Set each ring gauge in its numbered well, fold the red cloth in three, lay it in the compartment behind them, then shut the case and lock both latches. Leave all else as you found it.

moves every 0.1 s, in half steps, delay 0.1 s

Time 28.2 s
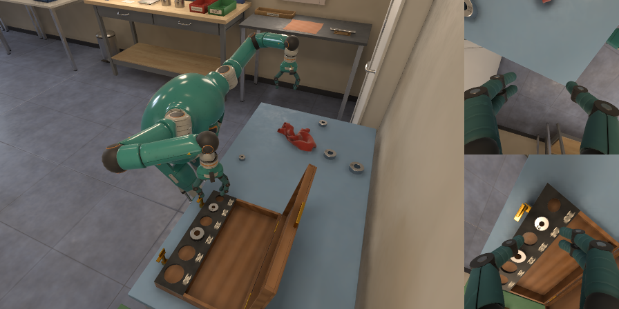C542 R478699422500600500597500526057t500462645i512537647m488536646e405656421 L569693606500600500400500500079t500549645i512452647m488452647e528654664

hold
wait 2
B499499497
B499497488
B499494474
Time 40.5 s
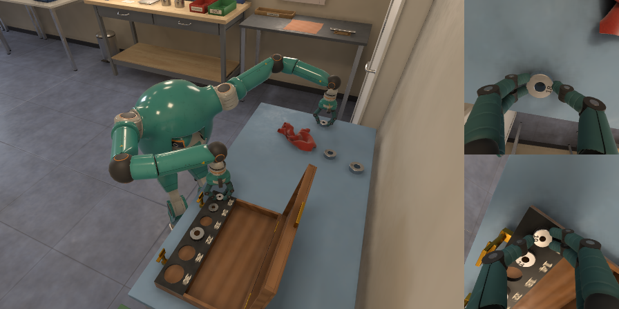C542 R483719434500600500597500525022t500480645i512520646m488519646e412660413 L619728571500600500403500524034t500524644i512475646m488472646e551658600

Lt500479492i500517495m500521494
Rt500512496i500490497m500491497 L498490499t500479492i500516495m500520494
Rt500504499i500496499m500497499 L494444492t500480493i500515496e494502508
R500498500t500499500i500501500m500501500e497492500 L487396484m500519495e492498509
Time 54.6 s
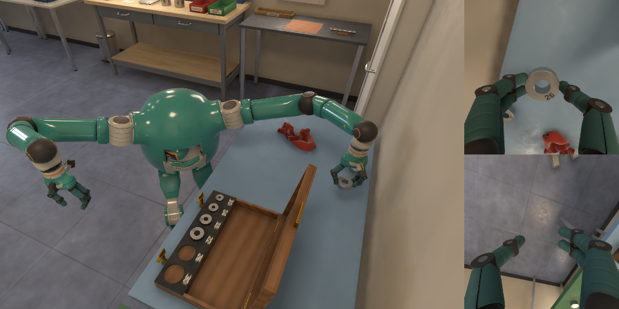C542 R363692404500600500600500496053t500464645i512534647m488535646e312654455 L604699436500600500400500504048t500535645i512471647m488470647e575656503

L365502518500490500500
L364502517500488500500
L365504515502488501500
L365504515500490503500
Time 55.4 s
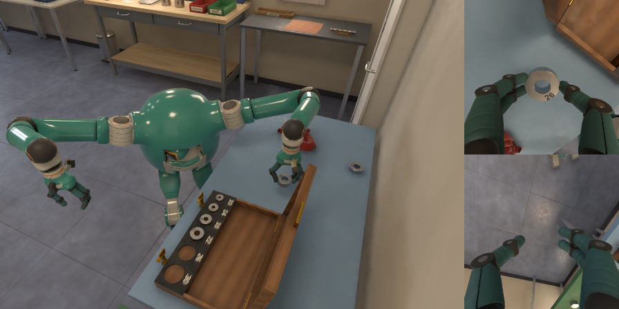C542 R363692404500600500600500496053t500464645i512534647m488535646e312654455 L548701441501600500401501489048t500535645i512471647m488470647e575655510

L383498434502490501500e474490382
L391498422500490503500e460496373
L394498415499490502500e446494374
L396500416500490500500e437494382
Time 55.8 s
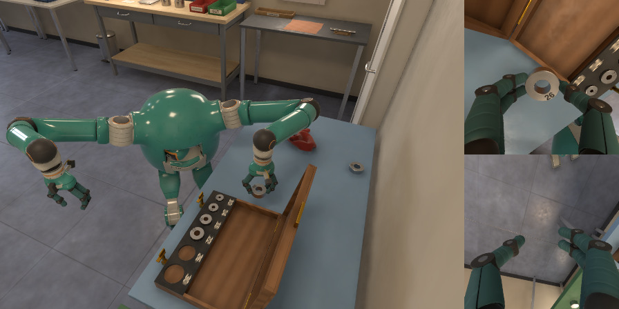C542 R363692404500600500600500496053t500464645i512534647m488535646e312654455 L520701426500600500402500480048t500535645i512471647m488470647e569653485

L396498416500490500500e426496389
L396498416499490502500e417494400
L396498416499490502500
L397498414499490502500
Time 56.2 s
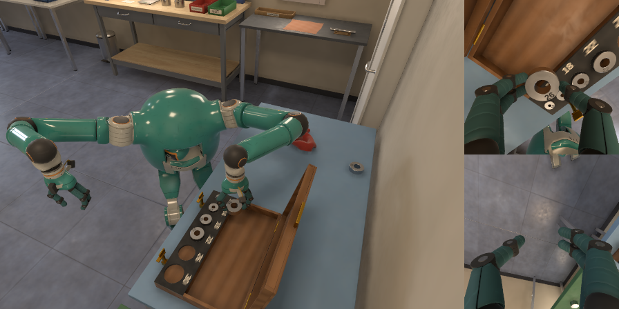C542 R363692404500600500600500496053t500464645i512534647m488535646e312654455 L497701407500600501404501473048t500535645i512471647m488470647e553651460

L397498414499490502500
L399500416497490500500
L403504419498490499500
L411508426500490500500
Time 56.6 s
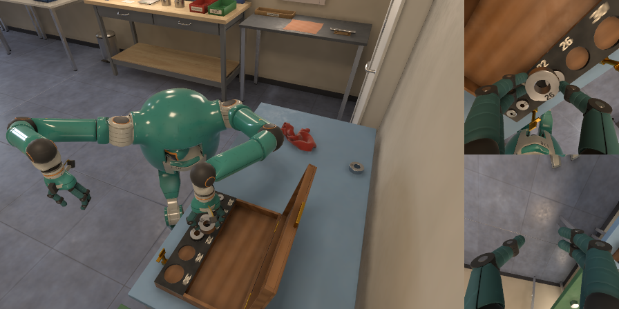C542 R363692404500600500600500496053t500464645i512534647m488535646e312654455 L475702389500600501406501465048t500535645i512471647m488470647e529652443

L429510441
L451508459497496500500
L471506473
L483504483497498500500
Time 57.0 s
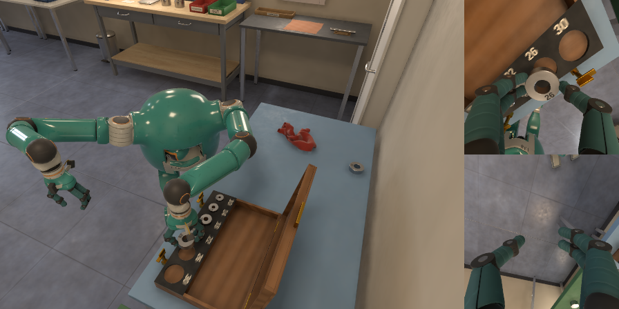C542 R363692404500600500600500496053t500464645i512534647m488535646e312654455 L460704377500600501408501461048t500535645i512471647m488470647e506655436

L492500491
hold
hold
hold
L504520501
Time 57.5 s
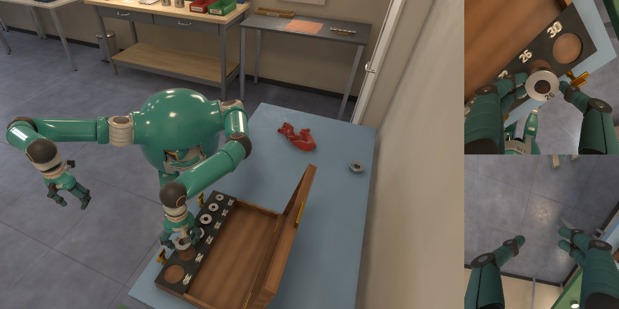C542 R363692404500600500600500496053t500464645i512534647m488535646e312654455 L459704375500600500408500460048t500535645i512471647m488470647e502656435

L509540502
L509550502
L506544502
L502532504
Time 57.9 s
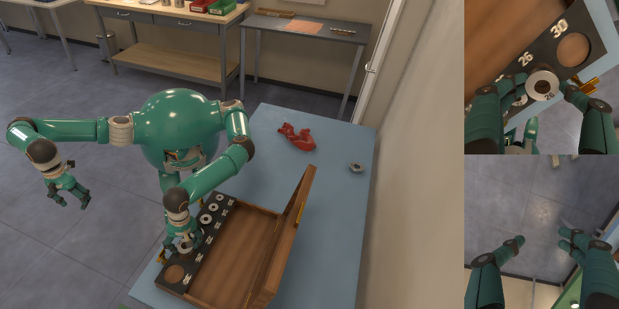C542 R363692404500600500600500496053t500464645i512534647m488535646e312654455 L460712376500600500408500460048t500535645i512471647m488470647e505659435

L500518500
L500510500
L500508500
L500506500
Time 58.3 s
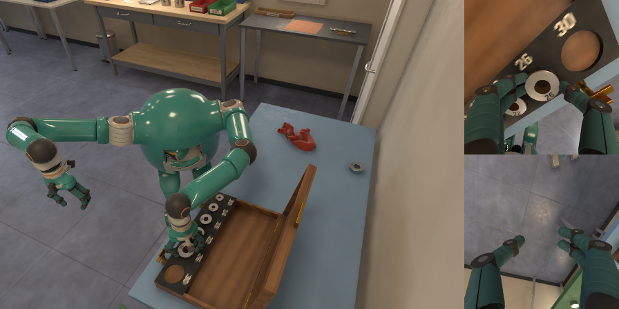C542 R363692404500600500600500496053t500464645i512534647m488535646e312654455 L460717376500600500408500460048t500535645i512471647m488470647e506662434

L500506500
hold
hold
Lt500493499i500506499m500506499
Lt500499500i500500501m500500501
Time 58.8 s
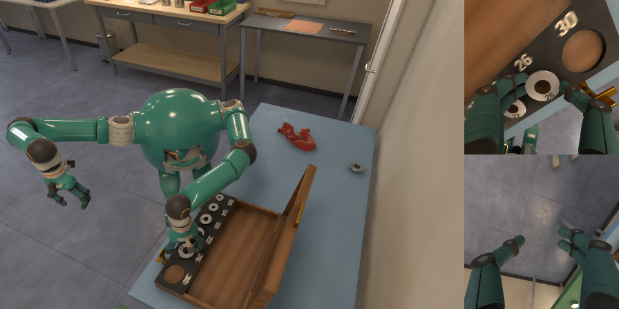C542 R363692404500600500600500496053t500464645i512534647m488535646e312654455 L460718376501600500408501460048t500535645i512471646m488470646e506663434

L500500500t500501500i500498500m500498500
L502490501t500502500i500497500m500497500
L509448508t500503500i500495500m500495500
L523408519t500507500i500489500m500490500
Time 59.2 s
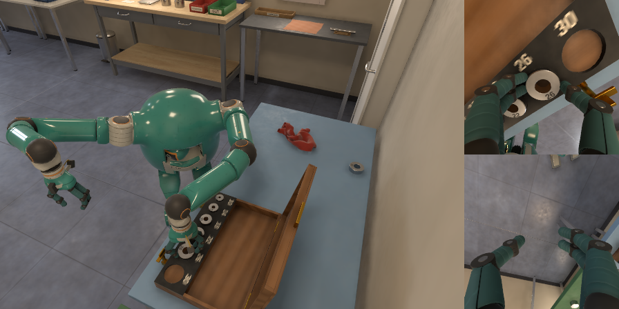C542 R363692404500600500600500496053t500464645i512534647m488535646e312654455 L460718376501600500408501460052t500538646i512469647m488468647e506662434

L552416544t500515500i500482500m500483500e571446528
L581450568t500520500i500477500m500478500e611462538
L600478580t500514500e628480549
L604494584e626490561
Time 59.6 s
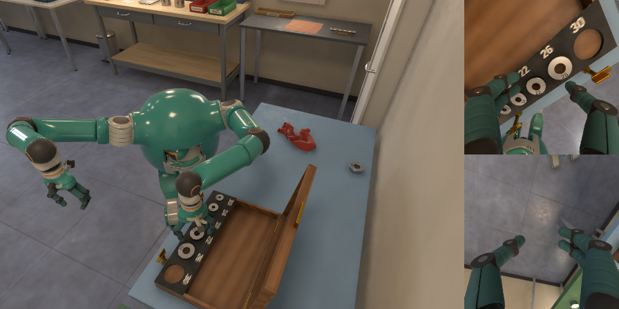C542 R363692404500600500600500496053t500464645i512534647m488535646e312654455 L471702385500600499408500460080t500551646i512453647m488454647e521652440

L603502586e617496569
L603502586e606500575
L603502586e599502585
L604502584e591504594
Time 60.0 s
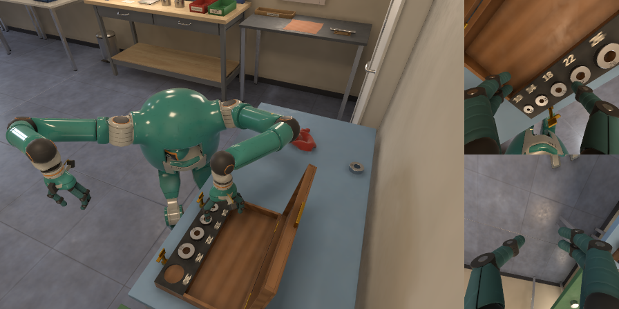C542 R363692404500600500600500496053t500464645i512534647m488535646e312654455 L493701404500600499408500460097t500558646i512443647m488444647e547651455

L604500584e582504602
L603500586e573504610
L603500586e562504616
L603500586e551506623
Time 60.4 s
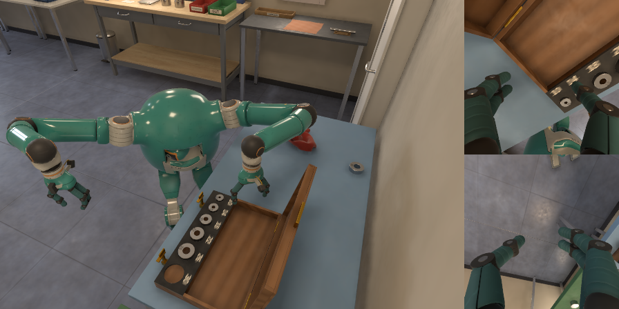C542 R363692404500600500600500496053t500464645i512534647m488535646e312654455 L516701422500600499408500460097t500558646i512443647m488444647e565652477

L604500581e540506627
L607500578501500498500
L611500569
L618500562
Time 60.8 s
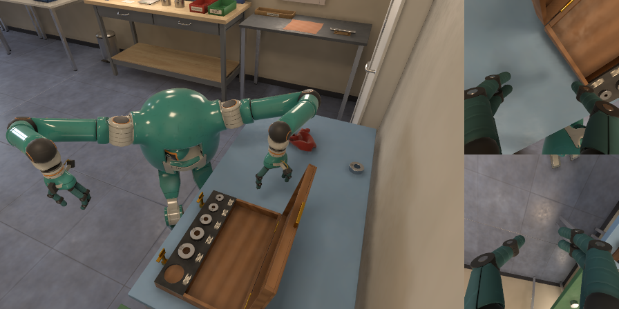C542 R363692404500600500600500496053t500464645i512534647m488535646e312654455 L535701438500600500408499460097t500558646i512443647m488444647e574653505

L621500554
L621500551
L621500551
L621498551e492508550
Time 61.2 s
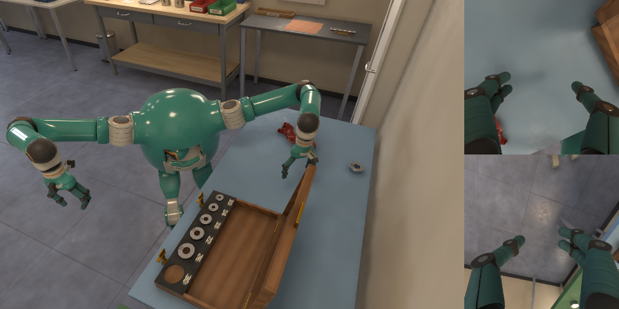C542 R363692404500600500600500496053t500464645i512534647m488535646e312654455 L564701453499600500408499460097t500558646i512443647m488444647e574654526

L624498551
L622500550
L621502551500500497500
L621500551
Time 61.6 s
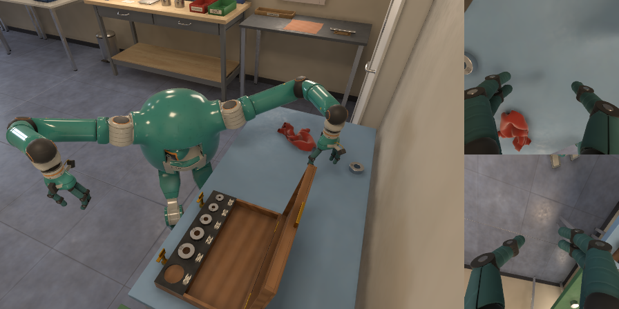C542 R363692404500600500600500496053t500464645i512534647m488535646e312654455 L591701465499600500408499460097t500558646i512443647m488444647e572655535

L622502550
L621506549
L613520545
L600534539
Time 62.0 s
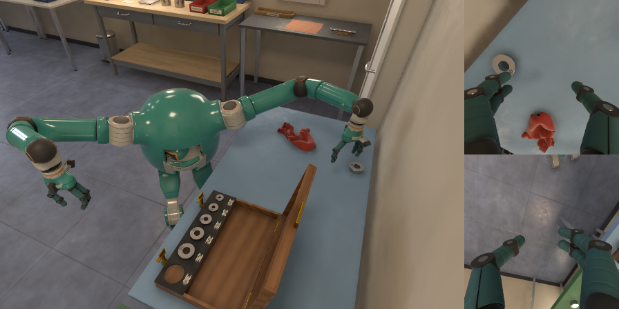C542 R363692404500600500600500496053t500464645i512534647m488535646e312654455 L618701476499600500408499460097t500558646i512443647m488444647e572655534

L575536529
L553532518
L534524510
L520516507
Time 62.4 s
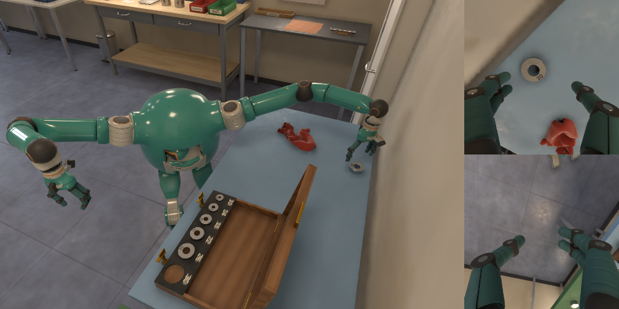C542 R363692404500600500600500496053t500464645i512534647m488535646e312654455 L635708484499600500408499460097t500558646i512443647m488444647e574656526

L510508503
hold
L500500500
hold
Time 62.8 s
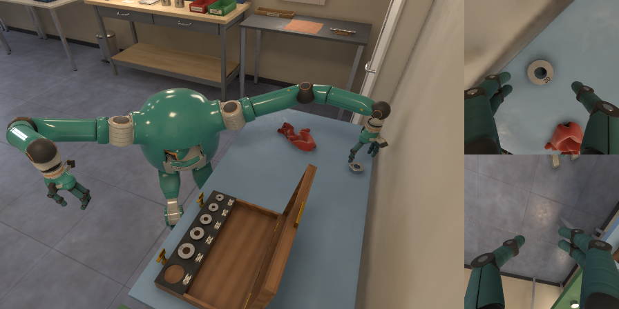C542 R363692404500600500600500496053t500464645i512534647m488535646e312654455 L638711485500600500408500460097t500558646i512443647m488444647e575657525

L500504500t500495500i500503500m500503500
L500534500t500488500i500511500m500511500
L502562501i500511500
L502564501t500491500i500511500m500511500
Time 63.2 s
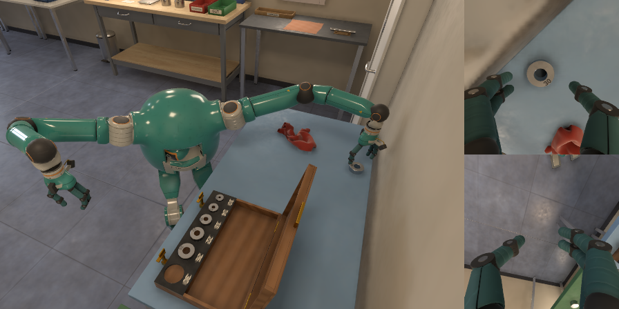C542 R363692404500600500600500496053t500464645i512534647m488535646e312654455 L638715485500600500408500460085t500551646i512449647m488449647e575657525

L500550500i500511500m500511500
L500536500t500497500i500512500m500512500
L500526500t500496500i500511500m500511500
L500514500t500493500i500505500m500505500
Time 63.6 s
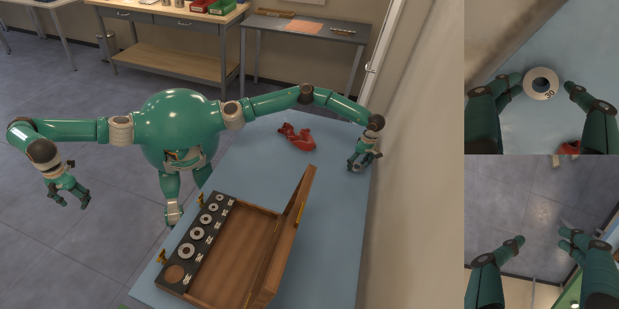C542 R363692404500600500600500496053t500464645i512534647m488535646e312654455 L638726485500600500408500460066t500545646i512462647m488462647e575658524

Lt500491500i500504500m500499500
Lt500498499i500503499m500503499
Lt500489498i500511498m500512498
Lt500480495i500519496m500521496
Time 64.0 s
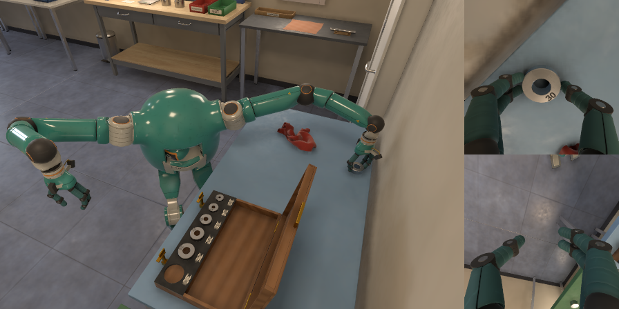C542 R363692404500600500600500496053t500464645i512534647m488535646e312654455 L638727485500600500408500460057t500539646i512465647m488464647e575658524

Lt500474493i500521495m500522495
Lt500473493i500521495m500522495
Lt500477495i500519496m500520496
Lt500480496i500516497m500518497
Lt500483496i500514497m500516497
L500494500t500485498i500512498m500514498
L500462500t500486498m500513498
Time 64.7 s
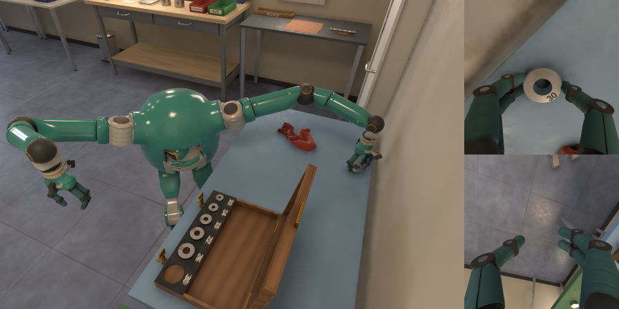C542 R363692404500600500600500496053t500464645i512534647m488535646e312654455 L638727485500600500408500460053t500538645i512468647m488467647e575658524

L500428500t500487498i500511498m500512498
L499408502i500510498m500511498
L499408502t500487498
L500410500
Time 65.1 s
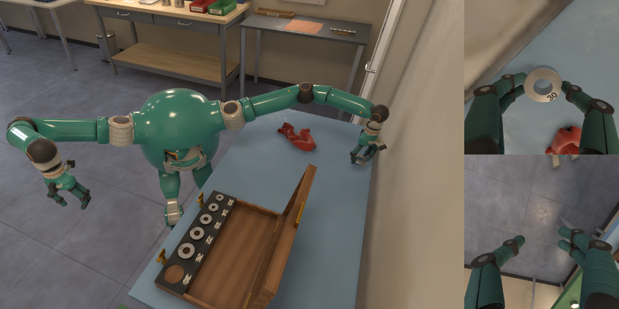C542 R363692404500600500600500496053t500464645i512534647m488535646e312654455 L638714485500600500408500460054t500539645i512469647m488467647e575657525

L498418499
L497450500
hold
L500498500
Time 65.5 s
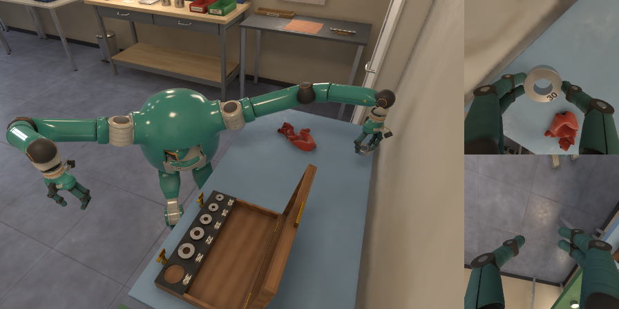C542 R363692404500600500600500496053t500464645i512534647m488535646e312654455 L638698485500600500408500460054t500539645i512469647m488467647e575656522

hold
B501499500
B506495500
B515487499
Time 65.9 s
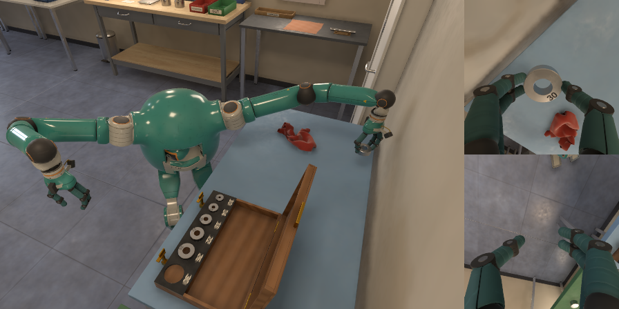C542 R363692404500600500600500496053t500464645i512534647m488535646e312654455 L638698485500600500408500460054t500539645i512469647m488467647e575656522

B523481498
B526479498
B521483499
B510492499
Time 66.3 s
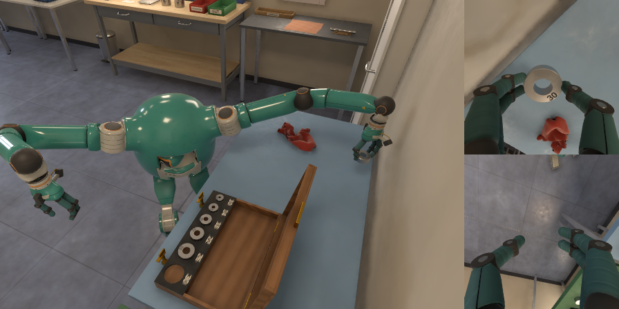C542 R357693392500600500600500496053t500464645i512534647m488535646e307654446 L632698472500600500408500461054t500539645i512469647m488467647e570656511

hold
hold
hold
hold
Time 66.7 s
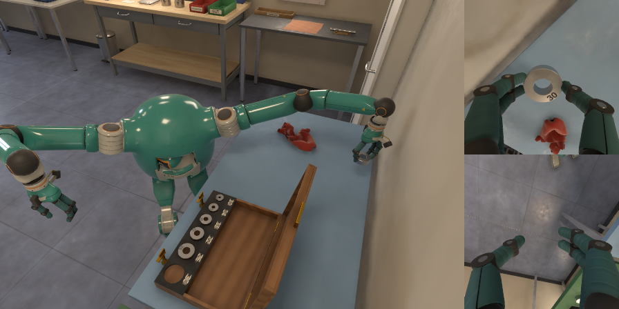C542 R357692392500600500600500496053t500464645i512534647m488535646e305654443 L632698471500600500408500461054t500539645i512469647m488467647e569656508

hold
hold
hold
hold
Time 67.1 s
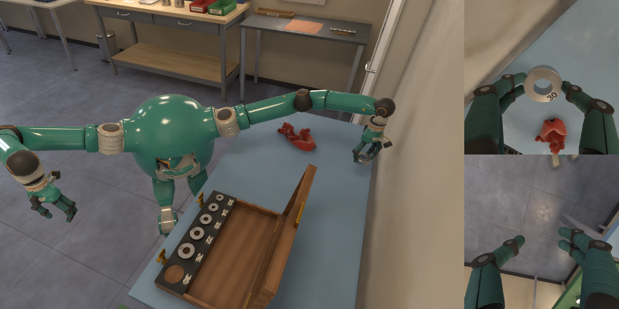C542 R356692392500600500600500496053t500464645i512534647m488535646e305654443 L632698471500600500408500461054t500539645i512469647m488467647e569656508

L457498464
L415502430500502500500
L397502414
L397502411499502502500
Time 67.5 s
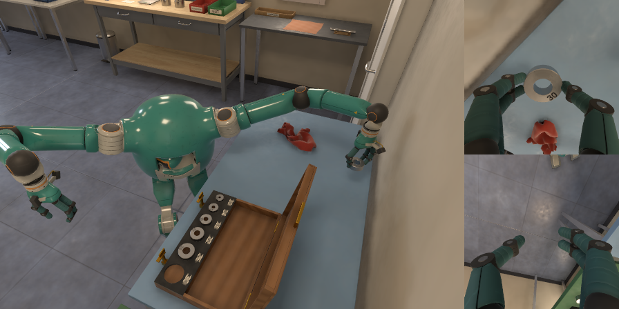C542 R356692392500600500600500496053t500464645i512534647m488535646e305654443 L620699461501600500408501462054t500539645i512469647m488467647e568655512

L394502412499502502500
L394502412499502502500
L395504413499504502500
L393504416
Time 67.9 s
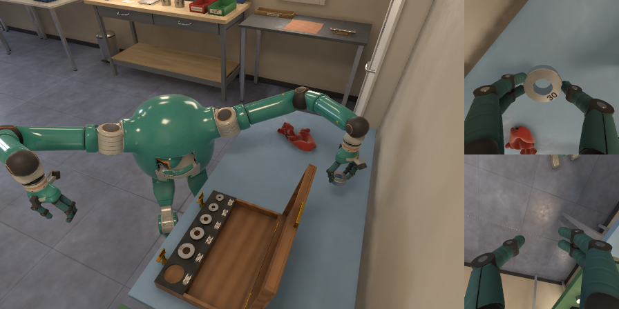C542 R356692392500600500600500496053t500464645i512534647m488535646e305654443 L597700442501600500407501463054t500539645i512469647m488467647e568654510

L384502442502502501500
L376500474502502501500
L372498510499502502500
L371496536499502502500
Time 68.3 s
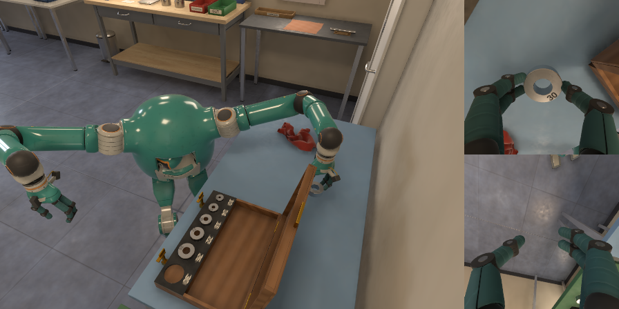C542 R356692392500600500600500496053t500464645i512534647m488535646e305654443 L575701431501600501406501465054t500539645i512469647m488467647e569655504

L374496546499502502500
L373498540500504503500
L376500506
L379500464500502503500e506508409
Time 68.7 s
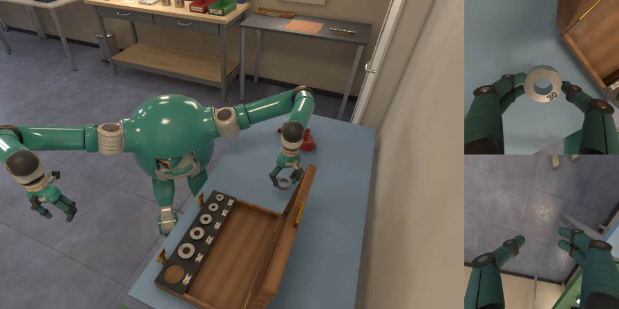C542 R356692392500600500600500496053t500464645i512534647m488535646e305654443 L544701439501600500406501467054t500539645i512469647m488467647e568653510

L389500431500502503500
L395498413502504501500
L399502408
L401500407499502502500e456508362
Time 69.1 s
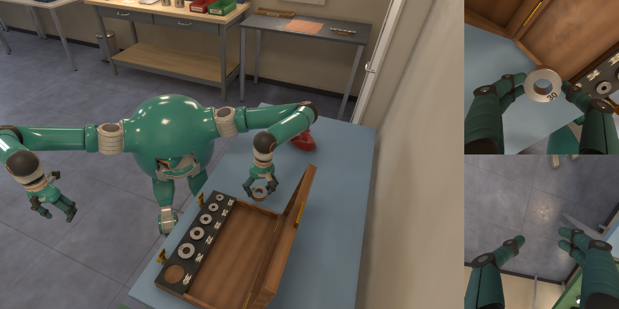C542 R356692392500600500600500496053t500464645i512534647m488535646e305654443 L523702426501600500405501469054t500539645i512469647m488467647e567655484

L402500408499502502500e443500375
L402500408499502502500e431498383
L401502407499502502500
L401502407499504502500
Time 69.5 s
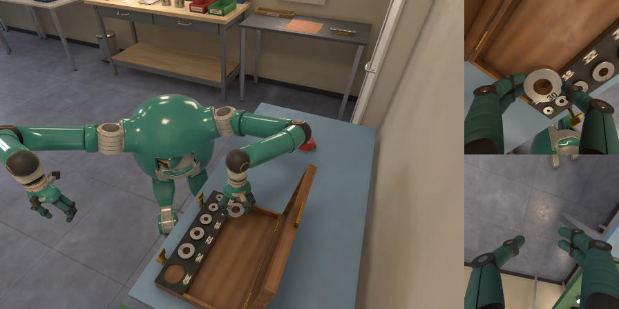C542 R356692392500600500600500496053t500464645i512534647m488535646e305654443 L499702403500600501405500470054t500539645i512469647m488467647e555656455

L403500407
L403500407
L402502408497502500500
L403500407497504500500
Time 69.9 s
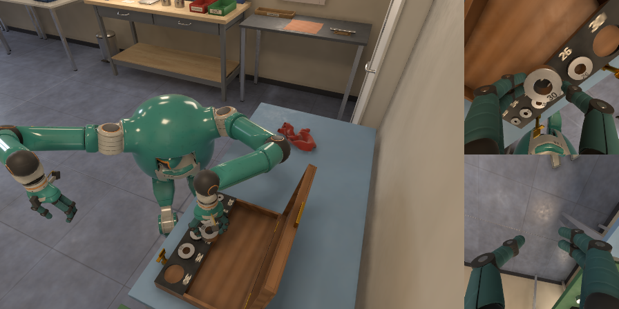C542 R356692392500600500600500496053t500464645i512534647m488535646e305654443 L477703383500600501404500472054t500539645i512469647m488467647e534658434

L410500412
L416502417
L431500432497502500500
L450498451
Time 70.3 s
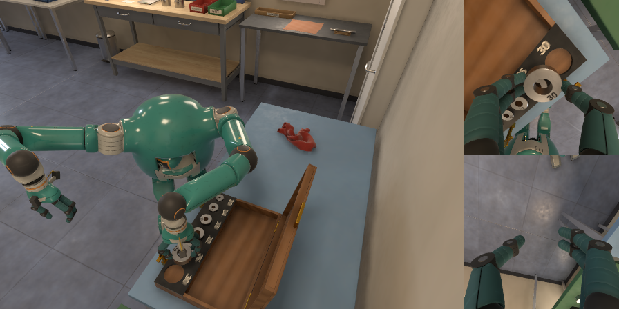C542 R356692392500600500600500496053t500464645i512534647m488535646e305654443 L457704364500600501404500473054t500539645i512469647m488467647e506659422

L471498466
L484498476
L492498488
L497496495
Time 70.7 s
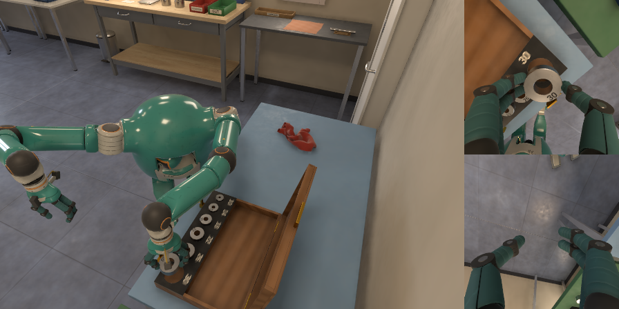C542 R356692392500600500600500496053t500464645i512534647m488535646e305654443 L451704358500600500403500474054t500539645i512469647m488467647e489659421

hold
hold
L507518504
L511540506
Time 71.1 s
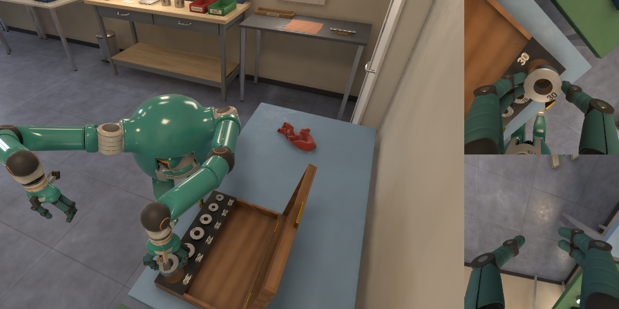C542 R356692392500600500600500496053t500464645i512534647m488535646e305654443 L451704357500600499403500474054t500539645i512469647m488467647e487659421

L512550505
L506544502
L502532501
L500516500
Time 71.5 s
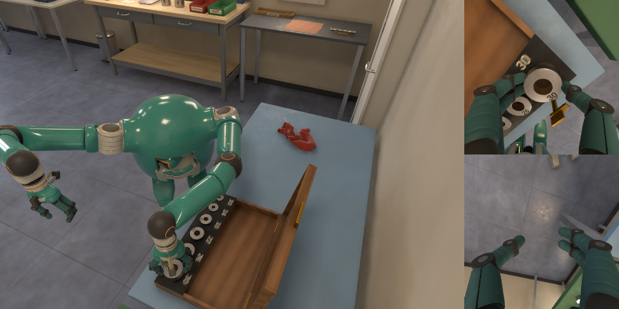C542 R356692392500600500600500496053t500464645i512534647m488535646e305654443 L453715358500600500403500474054t500539645i512469647m488467647e493664420

L502510501
L502508501
L500506500
L500506500
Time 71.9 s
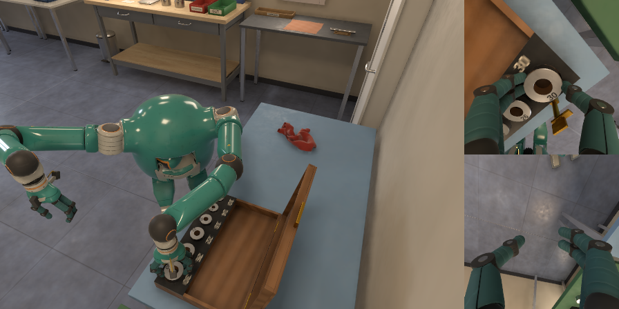C542 R356692392500600500600500496053t500464645i512534647m488535646e305654443 L453718358500600500403500474054t500539645i512469647m488467647e494666420

hold
hold
R532500508500504500500t500505500i500495500m500496500 L500502500t500494499i500505499m500506499
R561500517500506500500 L500500500t500499500i500500501m500500501
